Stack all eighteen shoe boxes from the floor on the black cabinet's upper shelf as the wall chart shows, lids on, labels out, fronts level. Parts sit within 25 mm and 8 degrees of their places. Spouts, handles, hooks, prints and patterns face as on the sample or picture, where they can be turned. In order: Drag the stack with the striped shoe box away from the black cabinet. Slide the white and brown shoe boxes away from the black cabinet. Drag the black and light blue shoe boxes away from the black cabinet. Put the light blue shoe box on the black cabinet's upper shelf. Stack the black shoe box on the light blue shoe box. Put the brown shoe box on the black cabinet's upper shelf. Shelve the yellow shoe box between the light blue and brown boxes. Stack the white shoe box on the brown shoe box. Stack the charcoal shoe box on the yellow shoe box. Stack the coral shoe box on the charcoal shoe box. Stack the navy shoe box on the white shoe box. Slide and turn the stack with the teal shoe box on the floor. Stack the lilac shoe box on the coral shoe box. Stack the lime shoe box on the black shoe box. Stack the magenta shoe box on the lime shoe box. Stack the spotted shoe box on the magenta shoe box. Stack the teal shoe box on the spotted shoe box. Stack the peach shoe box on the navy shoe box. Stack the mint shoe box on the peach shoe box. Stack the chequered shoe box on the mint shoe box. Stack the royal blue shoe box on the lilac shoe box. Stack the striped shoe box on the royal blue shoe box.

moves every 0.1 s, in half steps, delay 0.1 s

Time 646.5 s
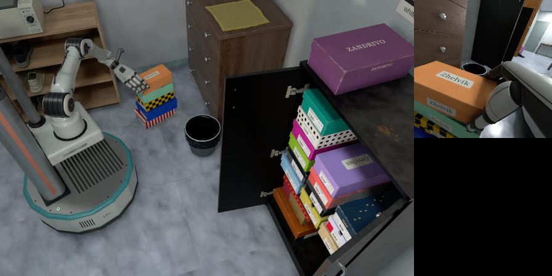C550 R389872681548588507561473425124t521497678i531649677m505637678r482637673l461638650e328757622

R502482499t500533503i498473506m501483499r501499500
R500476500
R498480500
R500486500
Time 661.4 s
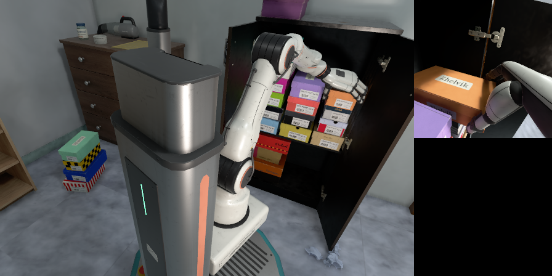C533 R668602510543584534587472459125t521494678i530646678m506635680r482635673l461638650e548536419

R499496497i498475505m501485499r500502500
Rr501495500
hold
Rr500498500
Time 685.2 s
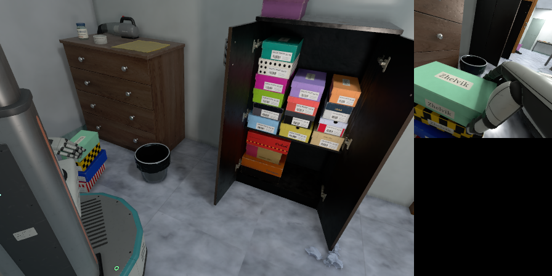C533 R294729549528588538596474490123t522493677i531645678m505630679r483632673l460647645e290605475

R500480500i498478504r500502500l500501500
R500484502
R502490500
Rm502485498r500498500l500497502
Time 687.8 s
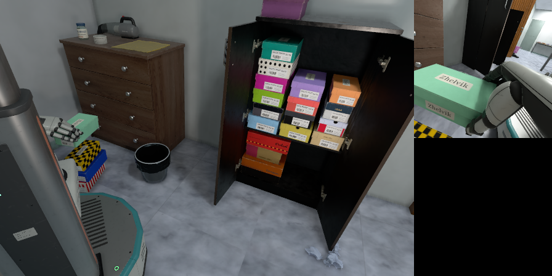C533 R316678521527588538596475490123t522491676i529643679m505630679r483630673l461639650e310548452

R550422442
R550424444m503485499r500496500l500499500
R550424444r500494500l500499500
R550424444t502542503r500498500l500501499
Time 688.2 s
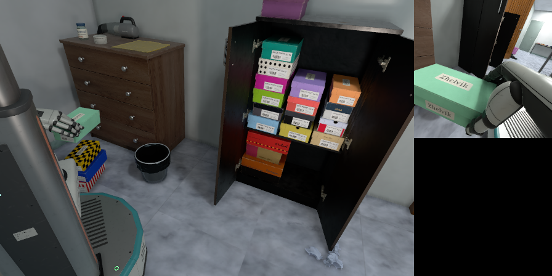C533 R327661508527588538596475490123t522491676i529643679m505630679r482632673l461635652e324534437

R548430450i497478504r500504500l500499501
R544438454
R535450461
R525464473i497479504r500496500
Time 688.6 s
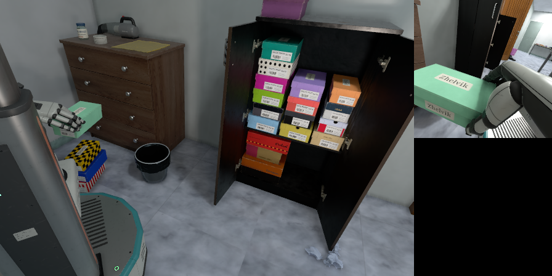C533 R337646497527589538596475490123t522491676i529642679m505630679r482633673l461636652e341527421

R515478485r500494500l500498501
Rt502542503r500498500
R500498500500502498500i498479504r500504500l500499500
Rl500501499
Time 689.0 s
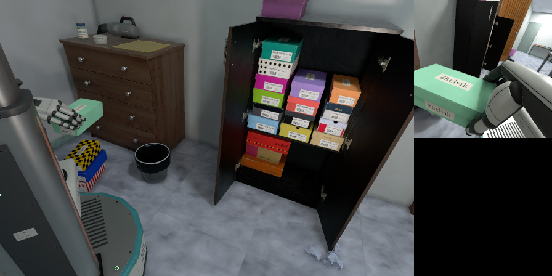C533 R341641493527588538596475490123t521491676i529642679m505629679r482630673l461633653e348526415

hold
Ri497480504r500496500l499505498
hold
R500500502r500498500
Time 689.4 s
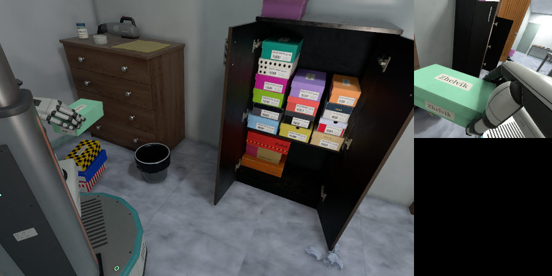C533 R341641493528588537596474489123t521491676i529642679m506630679r482632673l462630654e347526415

Rr500503500
hold
hold
Rt502541503r500498500 B499499499
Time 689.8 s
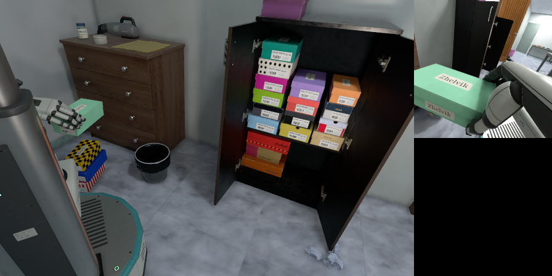C533 R341641493528588537596474489123t521491676i529642679m506630679r482632673l461631653e347526416

B496496493
B491490482
Ri498480504m501485498r500502500 B484482470
B478475459
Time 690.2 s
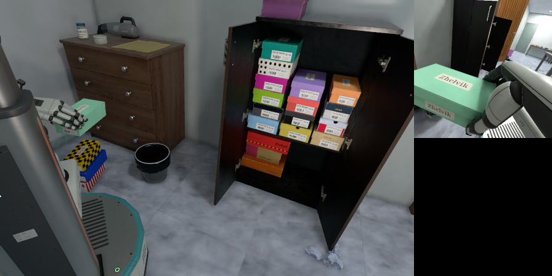C533 R345641493530588537596474487123t521491676i529642679m506630679r482631673l461631653e349526415

B473470450
Rr500498500 B468466441
B463462433
B459459427
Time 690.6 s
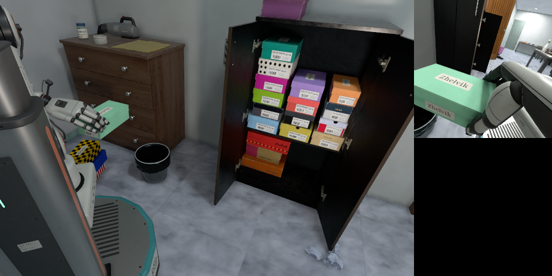C533 R376641489534588532593474473122t521491676i529642679m505630679r482632673l461632653e368526411

Rr500502500 B458458425
B458457422
B459458424
R500500500502500499500r500498500 B460459427
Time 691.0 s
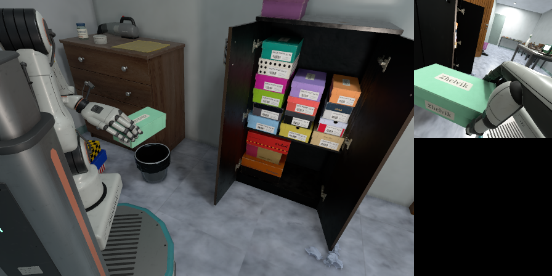C533 R420641473541588523584474453122t521491676i529642679m505630679r482632673l461632653e396526400

B461461430
B466464437
Rr500502500 B471469446
B476474455
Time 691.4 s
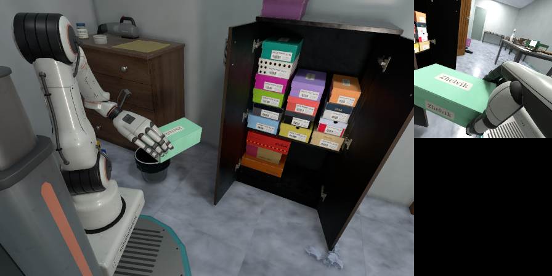C533 R457641451545588515572474436122t521491676i529642679m505630679r482631673l461632653e417526384

B481480464
Rt502540503r500498500 B488487477
B494493488
B502496492
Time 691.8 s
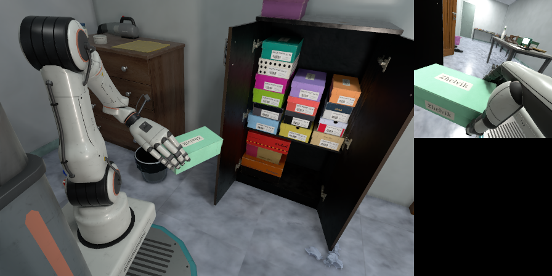C533 R474641436546588510565474428122t521491676i529642679m505630679r482632673l461632653e427526373

Rr500502500 B511495486
B520490473
B528484460
Rt501540503i498481504r500498500 B535478448
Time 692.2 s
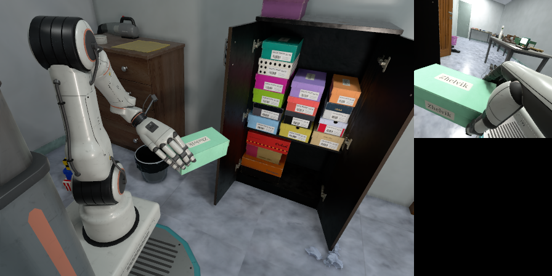C533 R481641436547588508561474425123t521491676i529642679m505630679r482632673l461632653e432526377

B540474439
B544472432
Rt502540503r500502500 B548470427
B549469426
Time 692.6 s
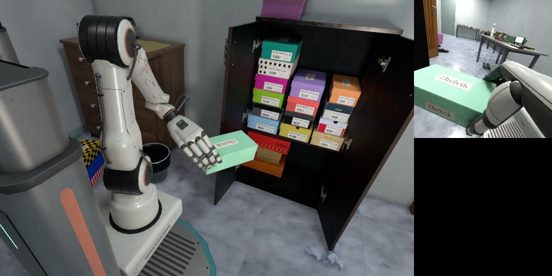C533 R511641438547588499547474415123t520491676i529642679m505630679r482631673l461632653e451526388

B549469426
Rm502485499r500498500 B547471429
R499498497 B544473434
B538476443
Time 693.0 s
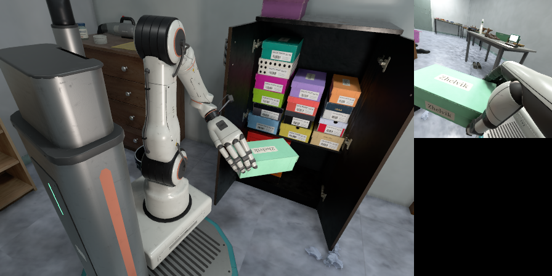C533 R547641433546588488527474407123t521491676i529642679m505630679r482632673l461632653e478526398

Rt503540503r500502500 B532480452
B523486464
B515491476
Rr500498500 B507496490
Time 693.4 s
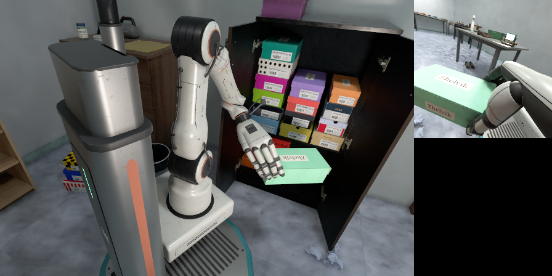C533 R570641425543588482513474404123t521491676i529642679m506630679r482632673l461632653e496526400

hold
hold
Rt503539503r500502500
hold
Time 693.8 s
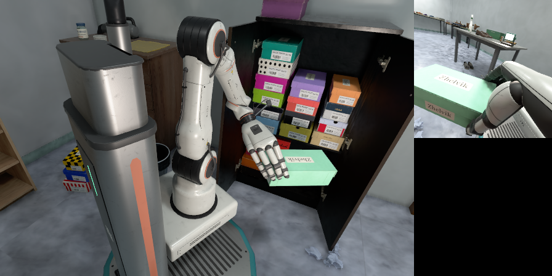C533 R573641424543588481511474404123t521491676i529642679m506630679r482631673l461632653e498526400

hold
R514490504500496500500r500498500
R528478510500490500500r500496500
R543466516500486500500r500498500
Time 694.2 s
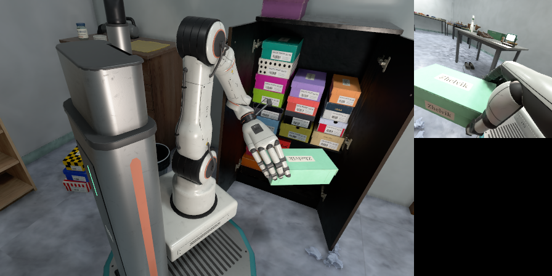C533 R575640425543588482513474404123t521491676i529642679m506630679r482631673l461632653e498526400

R554458521500480500500r500503500
R566448524502476499500
R572440526501474498500
R575434529501474498500m501485499r500496500
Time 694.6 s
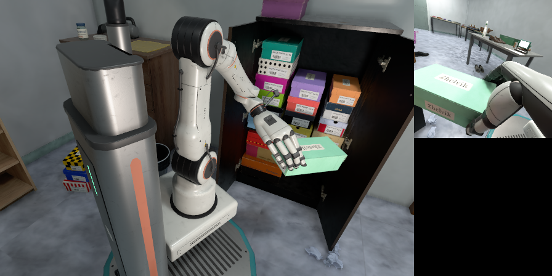C533 R587630430545589490528475407123t521491676i529642679m506630679r482633673l461632653e496526396

R573436528501472498500
R573434528501472496500r500498500
R573432530501470496500r500503500
R570432531501470496500
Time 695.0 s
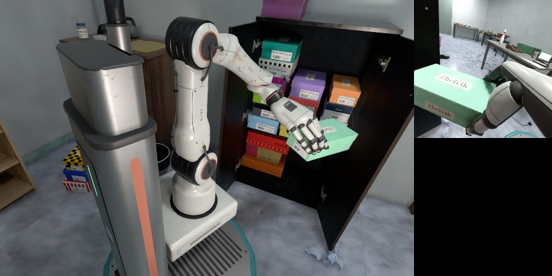C533 R603617436545589499547475415123t521491676i529642679m505630679r482630673l461632653e493526393

R568430531501470496500
R566430530501470498500t502539503r500498500
R566426532501468498500r500496500
R562426531501468496500r500498500
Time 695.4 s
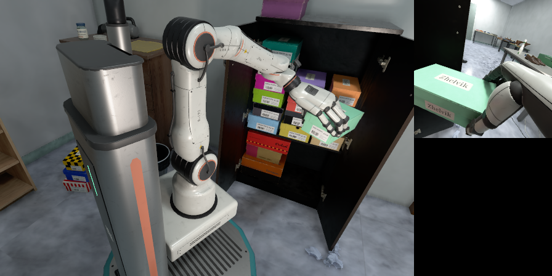C533 R619602444544590509565476428123t521491676i529642679m505630679r482631673l461632653e492526392

R558424530503468497500r500503500
R555422527503466497500
R549424526501468496500
R542430522502472494500r500496500
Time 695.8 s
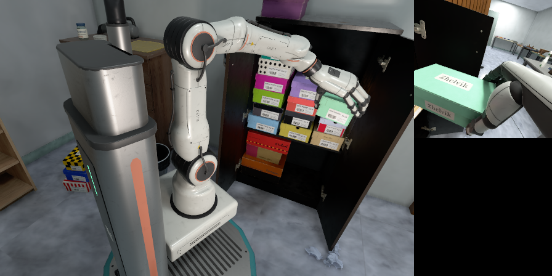C533 R631586451540590520581476447123t521491676i529642679m505630679r482633673l461632653e492526393

R535438518503476495500
R526452511503482495500r500498500
R515468506501488496500r500503500
R505484503
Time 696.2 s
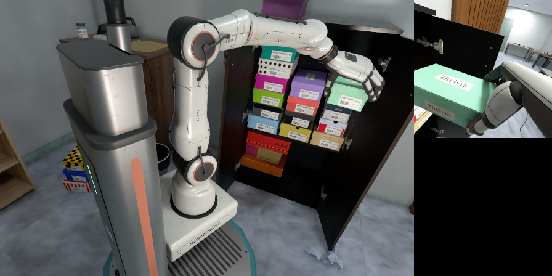C533 R638575455538589527588475460123t521491676i529642679m505630679r482630673l461633653e494526394

R502492501503498497500
Rr500497500
hold
Rr500499500
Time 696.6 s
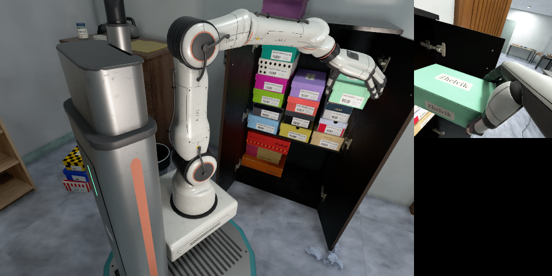C533 R638573455538588528589474462123t521491676i529642679m505630679r482631673l461633653e493526394

Rr500503500
R498498499
hold
R498500499t502538503r500496500
hold
Rr500499500
Ri499480504r500503500
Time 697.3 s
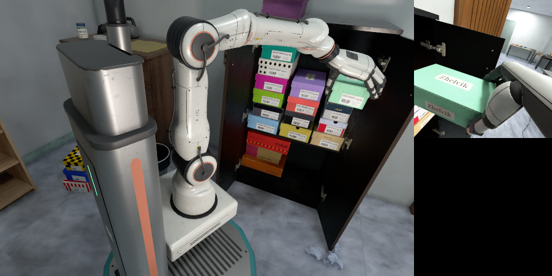C533 R638574455538588528589474462123t521491676i529642679m505630679r482631673l461633653e493526394

R499498502
R504496509
R507496519501502498500r500497500
R514498526501502496500
R519500538r500499500
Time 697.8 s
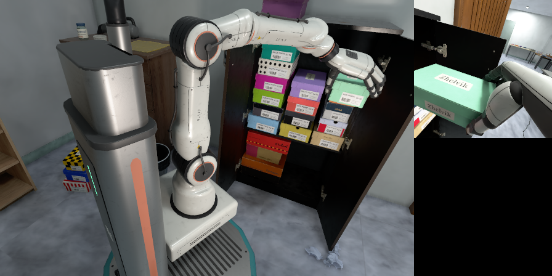C533 R640573458539588528588473461123t521491676i530641679m505630679r482631673l461633653e495526395

R522504547503500497500r500503500
R525504554
R528506557
R529506560r500496500
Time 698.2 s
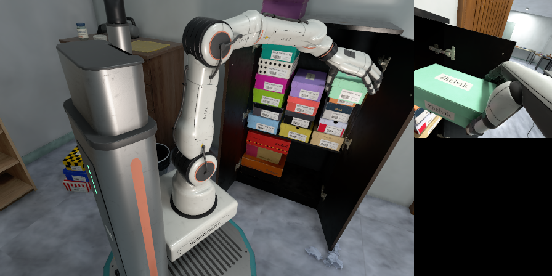C533 R645574469541587528587472460123t521491676i530641679m505630679r482633673l461633653e502526400

R529508562
R529508560501500498500r500499500
R529508560t502539503r500504500
R529508560
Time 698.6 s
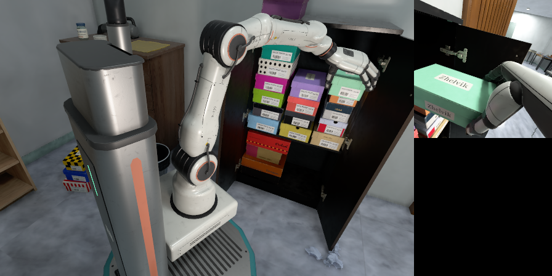C533 R652577482540587528587472460123t521491676i530641679m505630679r482631673l461633653e512529408

R528506559i498481504r500501500
R525504552r500495500
R524504550
R521504545t502538503r500501500
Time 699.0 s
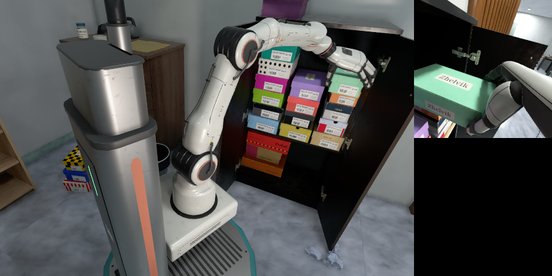C533 R658579495540587528587472460122t521491676i529641679m505630679r482630673l461633653e522533418

R520502541
R517502536
R513504528r500499500
R509504521
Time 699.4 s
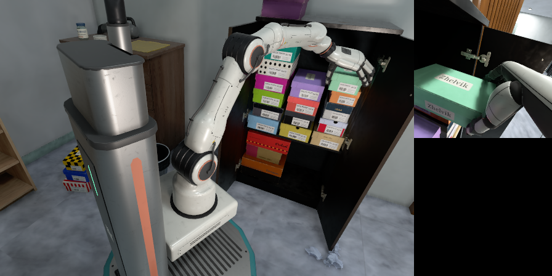C533 R662580504541587528587472460122t521491676i529641679m505630679r482632673l461633653e528538425

R507502514
R504500507r500501500
hold
hold
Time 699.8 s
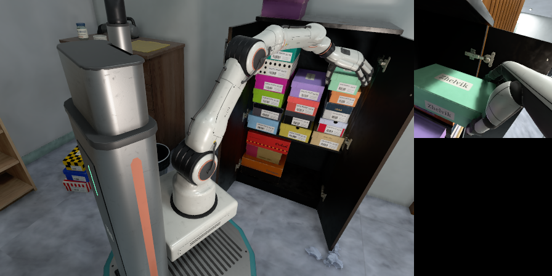C533 R664581507541587528587472460122t521491676i529641679m505630679r482632673l461633653e531540428

Rr500499500
hold
hold
Rr500501500
hold
R499496498
Rr500499500
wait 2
R499500498r500501500
R499506498
R501508498
